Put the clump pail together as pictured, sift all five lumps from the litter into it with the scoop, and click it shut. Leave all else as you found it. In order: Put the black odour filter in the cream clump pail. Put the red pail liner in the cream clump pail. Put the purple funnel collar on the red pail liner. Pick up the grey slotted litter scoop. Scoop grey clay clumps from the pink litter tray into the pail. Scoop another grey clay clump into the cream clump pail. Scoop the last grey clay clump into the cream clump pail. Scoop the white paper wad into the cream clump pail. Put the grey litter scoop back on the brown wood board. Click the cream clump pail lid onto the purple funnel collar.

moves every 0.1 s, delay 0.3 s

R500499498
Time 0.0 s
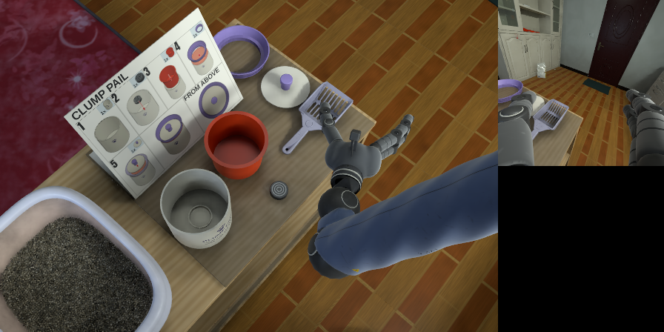C567 R565727374536530589593487467152t500408677i515590678m485590678e585606293

hold
R500498499
R500493499e499496502
R500484498e498487502
R500476498e499479502
R500472498e501477501
R500472499e503477501
R500474499e501478502
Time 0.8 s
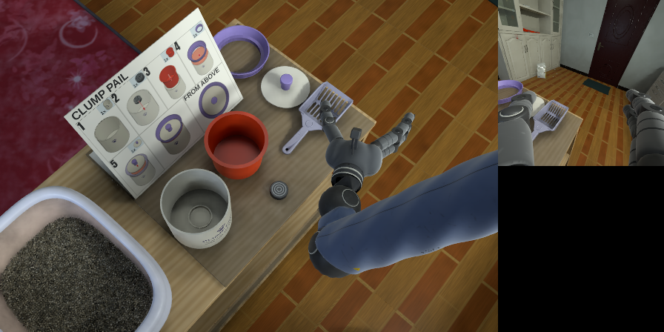C567 R565724374536530589593487467152t500408677i515590678m485590678e585603293

R500478498e497480503
R499484498e492484504
hold
hold
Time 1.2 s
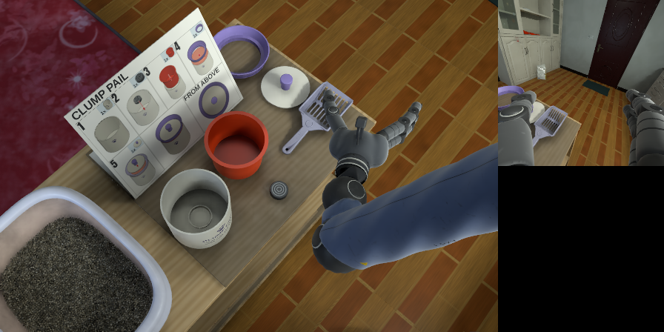C567 R565713374536530589593487467152t500408677i515590678m485590678e587593293

hold
hold
hold
hold
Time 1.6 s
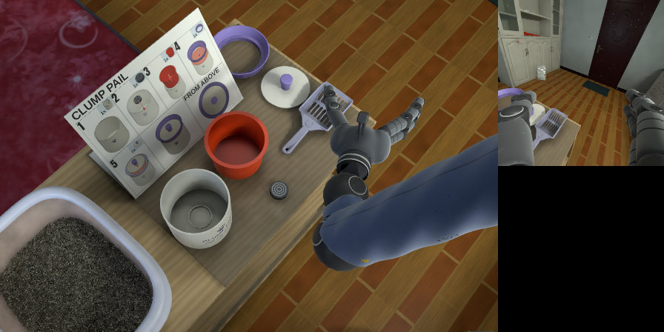C567 R564710374536530589593487467152t500408677i515590678m485590678e585588293

hold
R500499499499500500500
R500501499498500499500
R499502500497500499500
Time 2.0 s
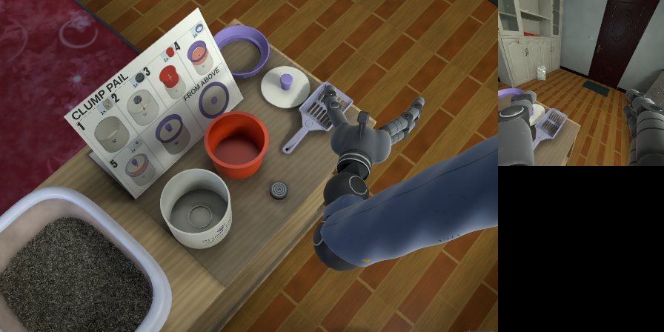C567 R564710374536530589593487467152t500408677i515590678m485590678e585588293

R498503500497500499500e504502514
R498503501496500499500e507502517
R498504501494500499500e509501518
R498505502493500499500e511501519
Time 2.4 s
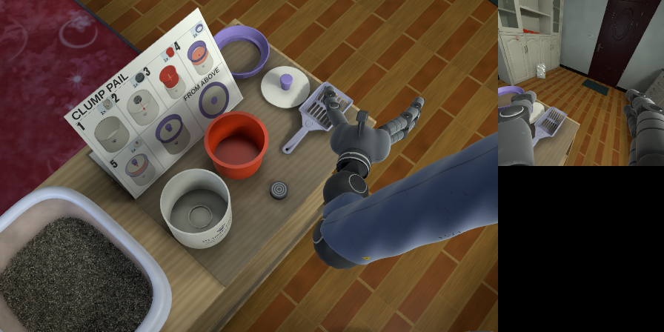C567 R564710374536532588593485467152t500408677i515590678m485590678e586588294

R498506502493500498500e512502522
R497507502492499498500e513504525
R496507502491499498500e516504527
R496508503490499498500e517504528
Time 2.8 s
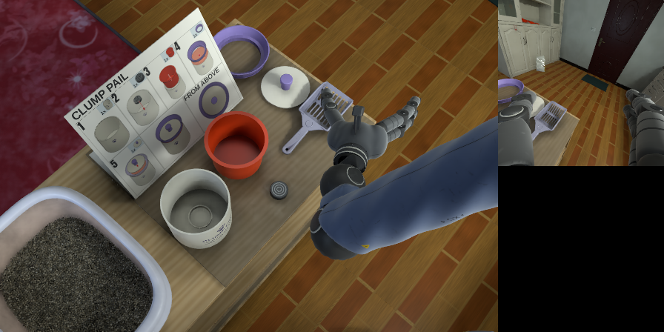C567 R564713375537538585593481468152t500408677i515590678m485590678e590588301

R497508503489499498500e519505530
R497508504488499499500e521506531
R496509504488498499500e522508533
R496509504488497499500e522509534
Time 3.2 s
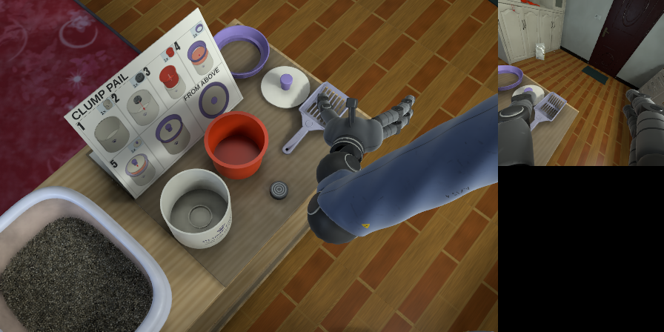C567 R562717377537548580592474472152t500408677i515590678m485590678e596590311

R496508505487497499500e524510534
R497507505486497499500e526512534
R497508506486496499500e527514535
R497507506486496500500e528515535
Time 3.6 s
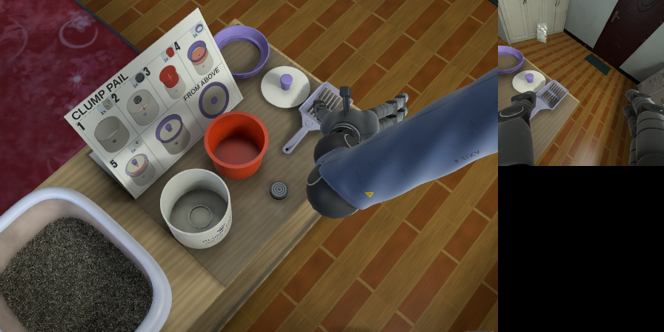C567 R561722379536562570593467481152t500408677i515590678m485590678e608593326

R497507507487496501500e529517535
R499507507487495501500e530518534
R499506508486494501500e531520533
R499505509486494502500e532520532
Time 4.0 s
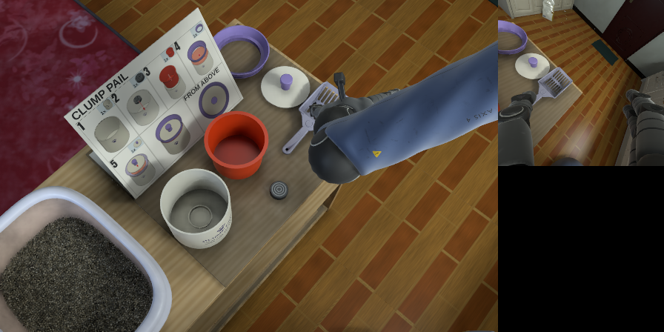C567 R559727382534575557593464492152t500408677i515590678m485590678e620599340

R500505509487495502500e531522531
R500504510487494503500e531523530
R501504510487494503500e532524528
R502503511488494504500e532524526
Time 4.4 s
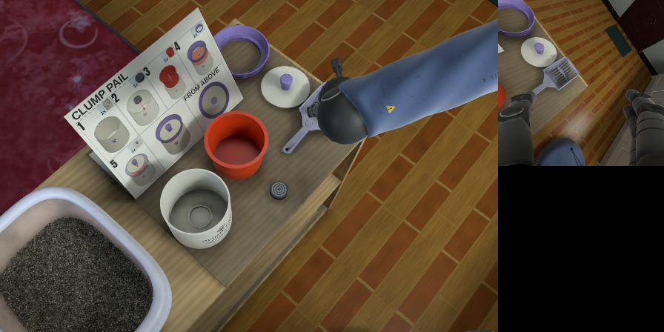C567 R559730386528586543594466507152t500408677i515590678m485590678e633606352

R503503511489494504500e531525525
R504503511489494505500e531525523
R504503511490494505500e530525521
R505502511491494505500e529525519
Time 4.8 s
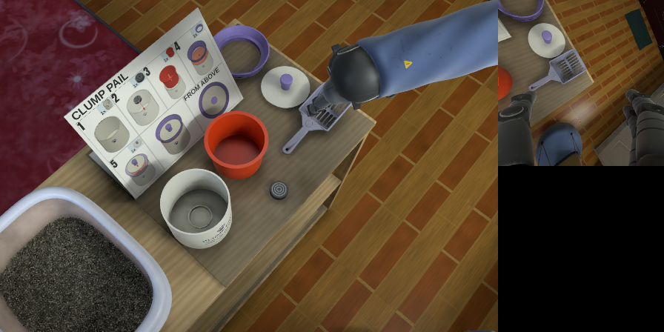C567 R559733390521593529594473521152t500408677i515590678m485590678e646615362

R505501511491494505500e527524518
R506501511492495505500e526523516
R506501511493495505500e525523514
R506502510494495505500e524523512
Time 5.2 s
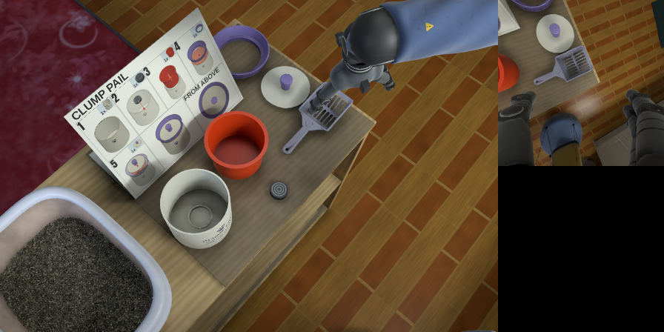C567 R561735395512598516593483532152t500408677i515590678m485590678e658625369

R506501510494496505500e522521510
R507501510495497505500e520519509
R506501508496497504500e518517508
R506500507496497504500e516516507
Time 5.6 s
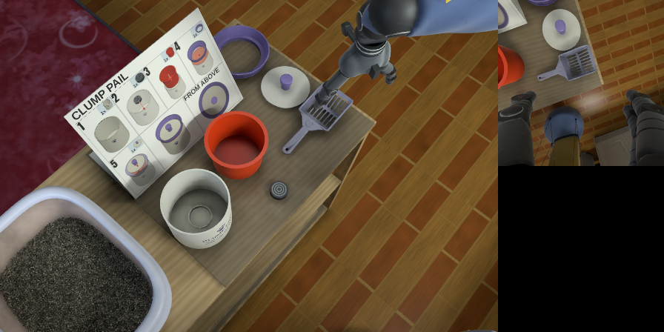C567 R563736400504600507591494540152t500408677i515590678m485590678e668633374

R505500506497497504500e514515506
R505500505498498503500e512513505
R504500504498498502500e509511504
R503499502498499502500
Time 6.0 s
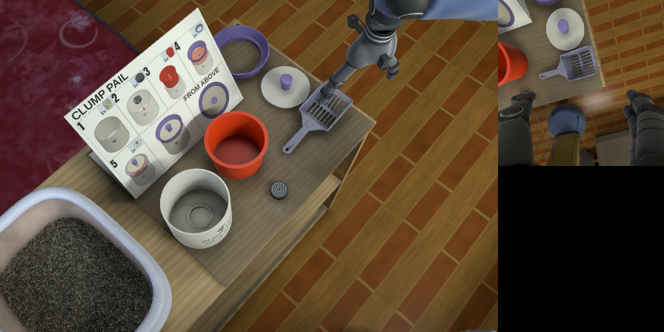C567 R566737404498600500590502544152t500408677i515590678m485590678e675639376

R502499501499499501500
R501498500
hold
hold
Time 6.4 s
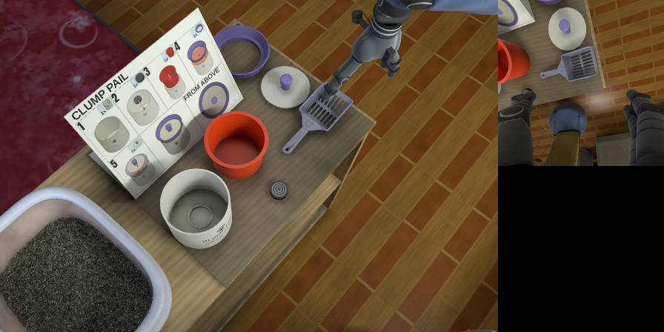C567 R567738405494600497588507546152t500408677i515590678m485590678e678642377

hold
hold
hold
R500497497
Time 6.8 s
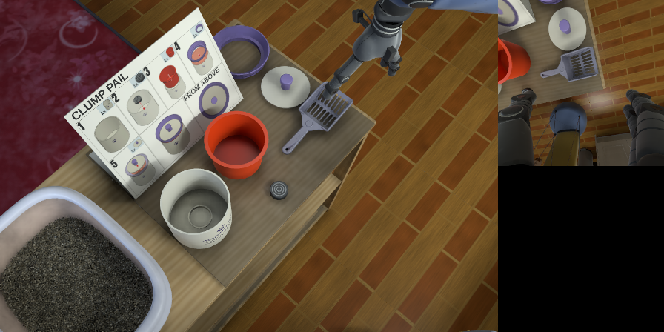C567 R568738406494600497588507547152t500408677i515590678m485590678e678642377

hold
hold
hold
hold
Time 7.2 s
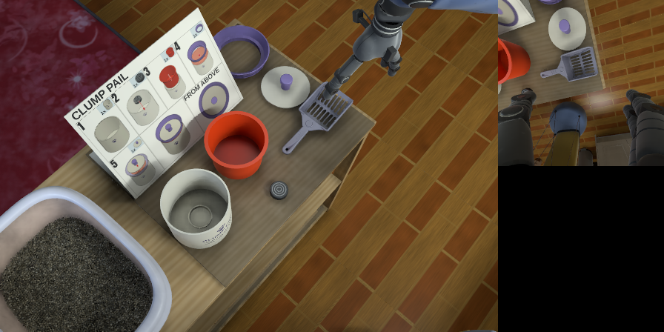C567 R568737406494600497588507547152t500408677i515590678m485590678e678642377

B499506500
B499517499
B498530499
B497541499
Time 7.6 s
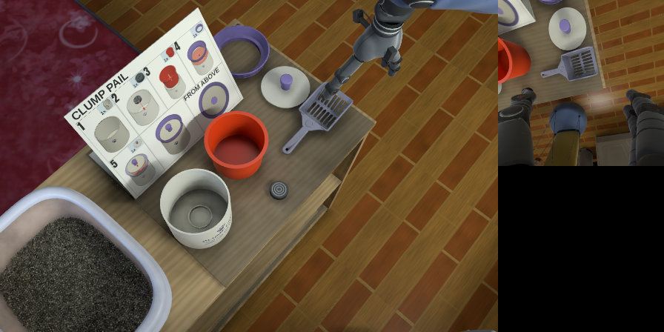C567 R568737405494600497588507547152t500408677i515590678m485590678e678641377

B495551498
B495558498
B495564498
B494567498
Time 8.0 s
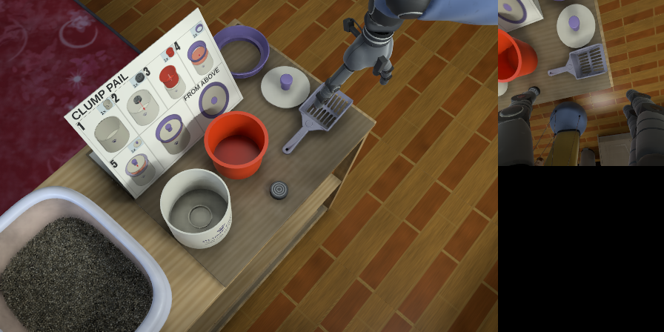C567 R560737398494600497588507547152t500408677i515590678m485590678e670641368

B494567498
B495564498
B496558498
B496551499
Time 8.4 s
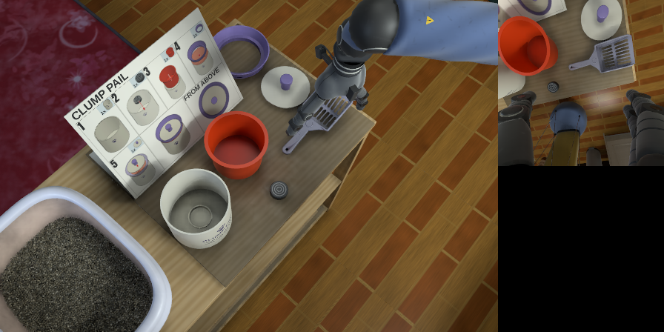C567 R543737379494600497589507546152t500408677i515590678m485590678e653641350

R501499499500500501500 B496541499
B497530499
R501498499 B498518500
hold
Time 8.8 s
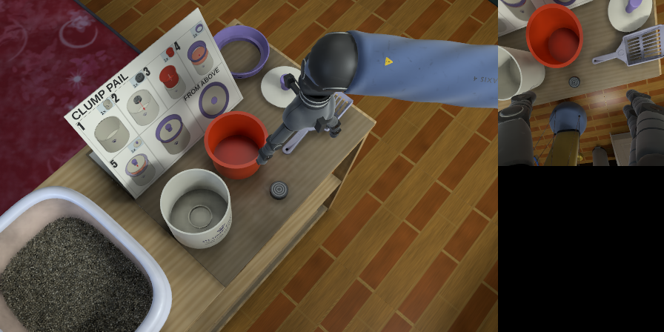C567 R526737362494600497589506546152t500408677i515590678m485590678e636642332

hold
hold
hold
hold
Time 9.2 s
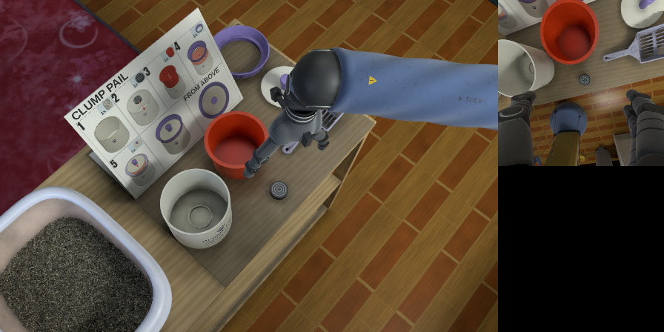C567 R521737356494600497589507545152t500408677i515590678m485590678e631642326

R499498498
R500509499t500508500i500492500m500492500
R500526498t500512500i500488500m500488500
R499539497t500511500i500489500m500489500
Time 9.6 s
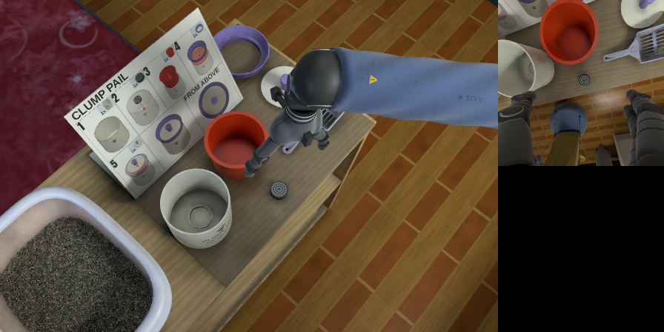C567 R521737356494600497589507545152t500408677i515590678m485590678e631642326

R498543497500499500500t500509499i500490499m500490499e498520511
R498542497t500507500i500489500m500489500e498519510
R498540496t500506500i500489500m500489500e498519510
R499531496t500506500i500488500m500488500
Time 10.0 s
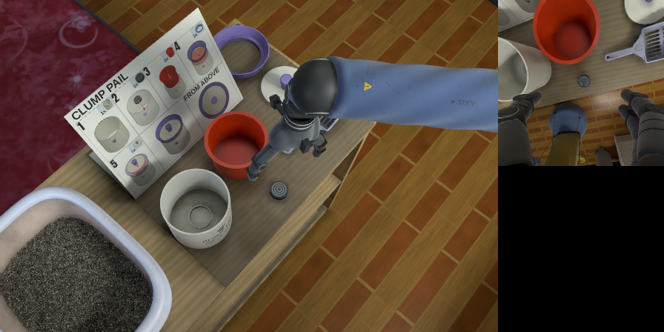C567 R521749356494600497589507546136t500420677i515578679m485578679e630648330

R500514498t500507500i500489500m500489500
Rt500507500i500489500m500489500
Rt500508500i500489500m500489500
Rt500508500i500488500m500488500
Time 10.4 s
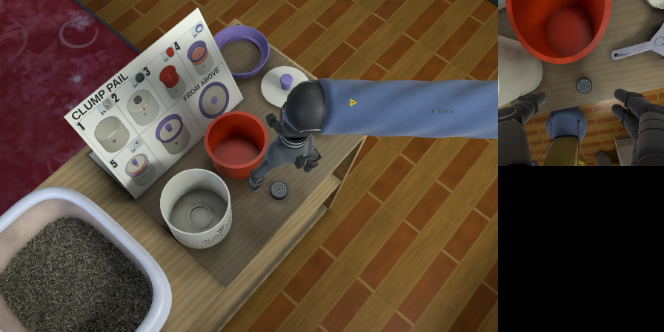C567 R520764355494600496588507546117t500427677i515567678m485567678e629653332

Rt500509500i500488500m500488500
Rt500509500i500488500m500488500
Rt500509500i500495500m500495500
R499498499t500509500i500495500m500495500
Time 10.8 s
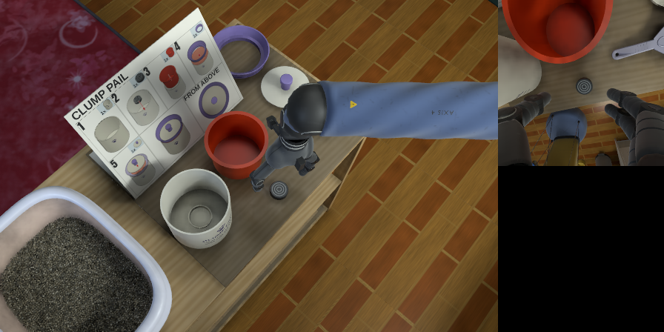C567 R520765355494600497588507546095t500436677i515553678m485553678e630654333

Rt500509500
Rt500511500
Rt500505499i500494499m500494499
Rt500503500i500499500m500499500
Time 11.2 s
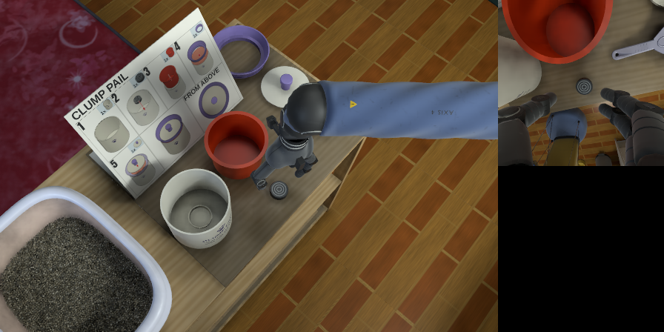C567 R520765355494600497588507546075t500447677i515544678m485544678e630654333

Rt500505499i500496499m500496499
R500506499t500503500i500502500m500502500
R501520498t500502500
R501531498
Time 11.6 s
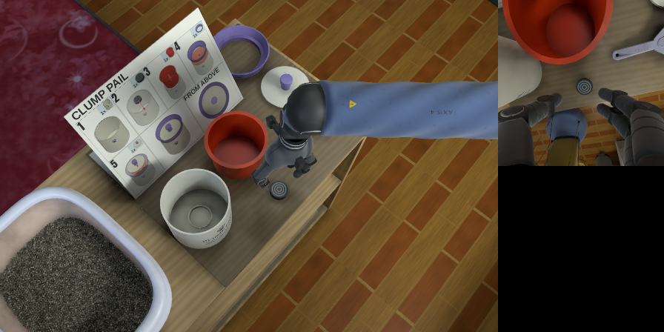C567 R520765355494600497588507546062t500455677i515539678m485539678e630654333

R501534498
R500530498
R501525498e501523508
R500520498e502524508
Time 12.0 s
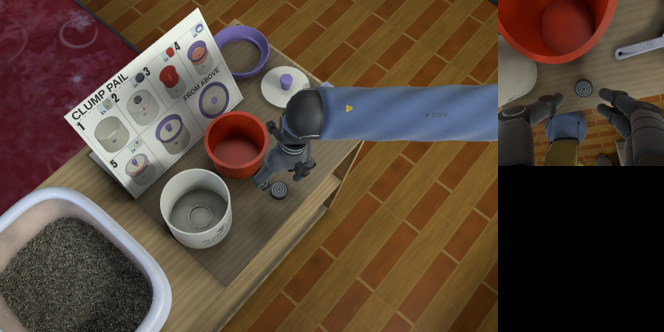C567 R520774355494600497588507546060t500458677i515541678m485541678e628659335

R500516499
R500514499
R500513498
R500509499
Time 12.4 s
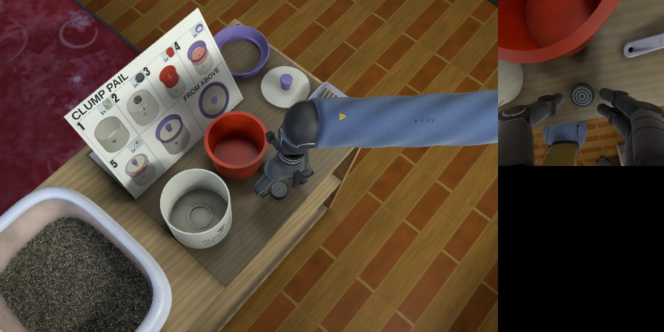C567 R520785355494600496588507546061t500458677i515541678m485541678e628667338

hold
hold
Ri500501501
R499505498m500501502
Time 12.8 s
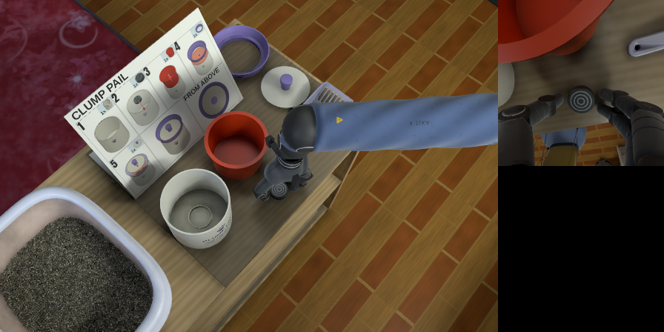C567 R521788355494600497588506546060t500458677i515540677m485540677e628668339

Rt500502500i500499502m500499502
R500501498t500511500i500490501m500490501
R500497499t500512500i500489501m500489501
R499497498t500512500i500488500m500488500
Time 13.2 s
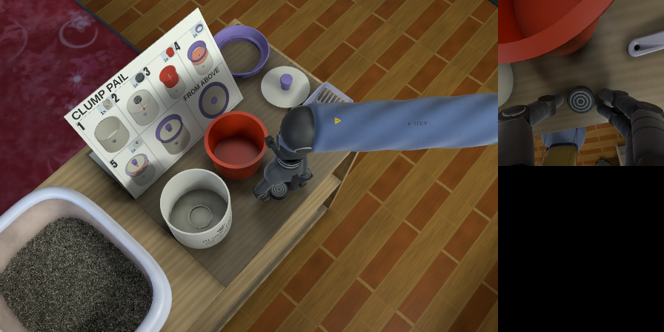C567 R521788355495600497589505546060t500458677i515540677m485540677e627668339

R499497498t500511500i500487500m500488500
Rt500501500i500499500m500499500
R500497498t500503499i500498499m500498499
Rt500507497i500496498m500496498
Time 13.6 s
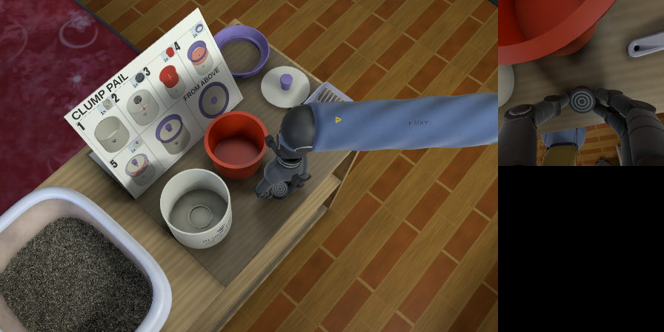C567 R520788355495600497588506546040t500469677i515531679m485532678e628668339

Rt500509497i500494498m500493498
hold
Rt500508498i500493498m500492498
hold
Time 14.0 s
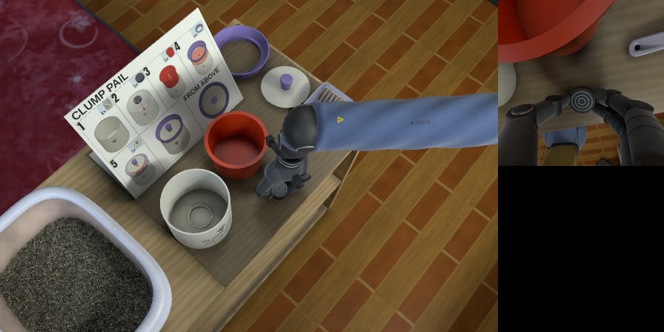C567 R521788355494600497588507546039t500469677i515530679m485531678e628668339

hold
R493478496501499500500
R486458493501497500500
R482447492500497500500e488474493
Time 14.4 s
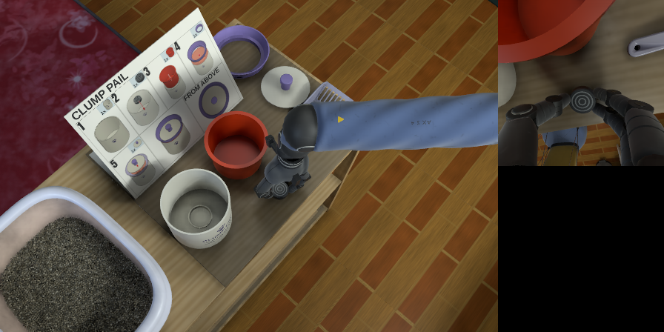C567 R521788355494600497588507546038t500470677i515530678m485531678e628668339

R482449491499497499500e486474493
R482449492500497499500e486475493
R482451492500497500500e485477493
R481454492500496500500e483478493
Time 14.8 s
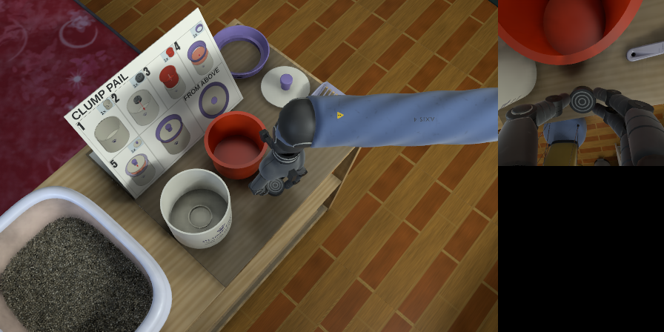C567 R515772353493600497587507549038t500470677i515530678m485531678e625658336

R477458490500495500500e478478493
R471466488500495499500e471476492
R465475486500494499500e465470488
R459487484500492500500e459476490
